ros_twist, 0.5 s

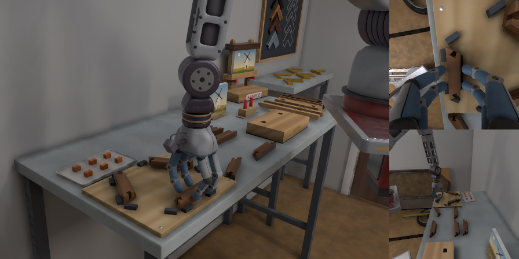R 600 156 862, -1 1 -100, 86 -51 -1, 30, tips 18 -23 146, 18 23 146, -18 23 146, -18 -23 146. Base. Camera 527 835 1252, 11 -93 -35, -99 -13 5

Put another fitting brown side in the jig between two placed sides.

twist: {linear: {x: -0.056, y: -0.113, z: 0.047}, angular: {x: 0.00, y: 0.00, z: 0.24}}
gripper: {position: 0.034}
thumb: {thumb_x: 0.000, thumb_y: 0.000, thumb_z: 0.000}
index: {index_x: 0.000, index_y: 0.000, index_z: 0.000}
middle: {middle_x: 0.000, middle_y: 0.000, middle_z: 0.000}
ring: {ring_x: 0.000, ring_y: 0.000, ring_z: 0.000}
cmd_vel: {linear: {x: 0.000, y: 0.000}, angular: {z: 0.000}}
